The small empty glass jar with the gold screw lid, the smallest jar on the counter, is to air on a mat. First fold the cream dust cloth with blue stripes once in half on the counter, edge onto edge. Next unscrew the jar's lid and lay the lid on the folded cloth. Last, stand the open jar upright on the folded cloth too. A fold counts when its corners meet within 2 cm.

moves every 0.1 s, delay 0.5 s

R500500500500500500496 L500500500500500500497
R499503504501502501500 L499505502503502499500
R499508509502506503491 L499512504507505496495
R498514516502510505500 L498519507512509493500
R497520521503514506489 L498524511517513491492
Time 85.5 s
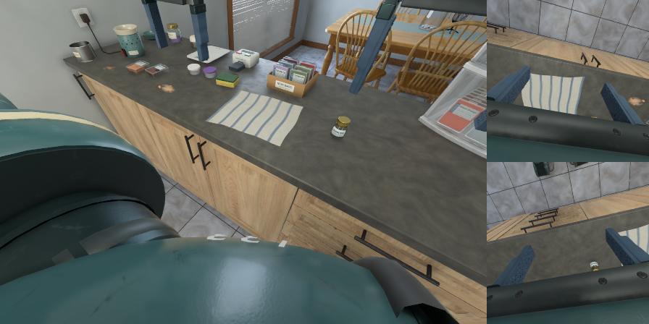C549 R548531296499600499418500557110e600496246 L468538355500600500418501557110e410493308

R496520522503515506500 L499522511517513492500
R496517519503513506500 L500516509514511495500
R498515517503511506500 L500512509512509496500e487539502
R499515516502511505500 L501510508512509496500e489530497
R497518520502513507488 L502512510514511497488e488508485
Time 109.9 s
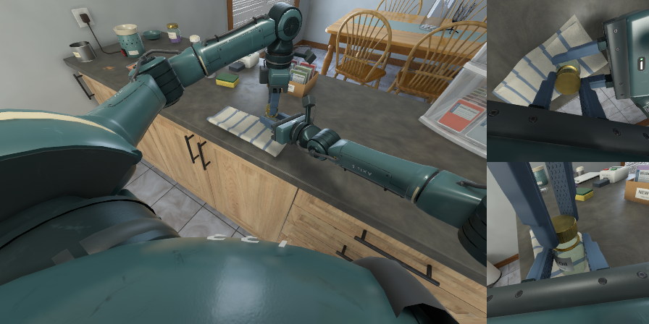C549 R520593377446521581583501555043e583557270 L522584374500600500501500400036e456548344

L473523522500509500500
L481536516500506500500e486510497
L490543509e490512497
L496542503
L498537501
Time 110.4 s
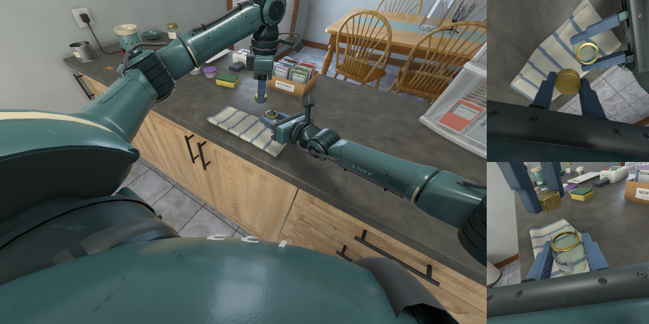C549 R520593377446521581583501555043e583557270 L512579382500600500489500401036e452545344

L499530501
L500521500
L500514500
L500508500
L500504500500500500520
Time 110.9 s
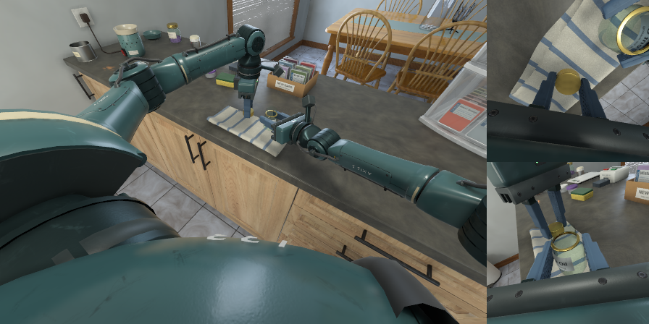C549 R520593377446521581583501555043e583557270 L505597388500600500482500402036e445551342

hold
hold
hold
hold
L500500500
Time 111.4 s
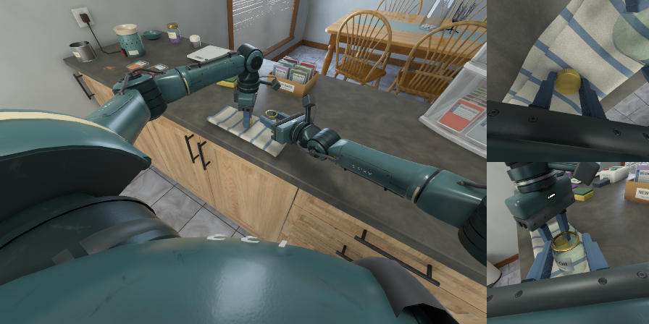C549 R520593377446521581583501555043e583557270 L505608388500600500482500402036e445555341

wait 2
R500504500 L500492499
R501509501 L499482499
R501512501 L497472498
R501513501 L493464496
R500513501 L487458492
R500511501 L481456488
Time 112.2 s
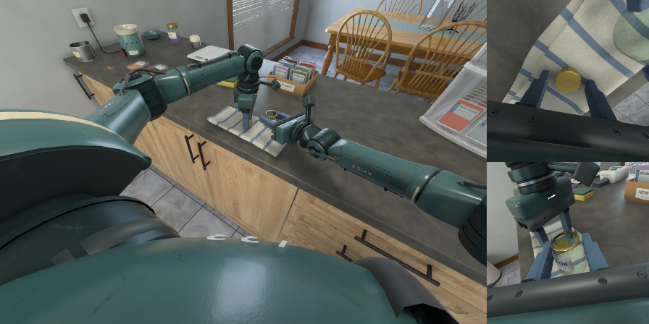C549 R520593377446521581583501555043e583557270 L504608388500600500481500402056e445556341

R500508500 L477464486e476485496
R500507500500501500500 L476474486
R500506500 L480483488
R500503500500500500525 L485490491
L492496495
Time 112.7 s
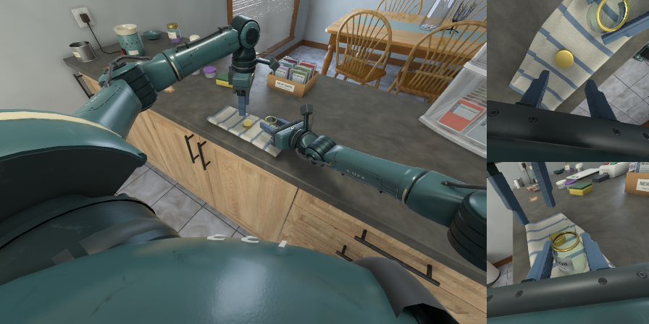C549 R520600378446521581583501555043e580558271 L500589385500600500482500402056e441550342

hold
R501501500
hold
hold
hold
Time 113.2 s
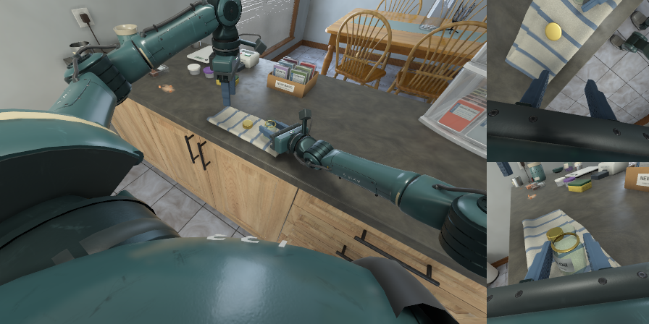C549 R520603378446521582584501555051e579560271 L490578379500600500482500402056e430545339

R504499494
R508496487500500500503
R512492480
R514488474500500500506
R517480470e529539461
R520474469e526528463
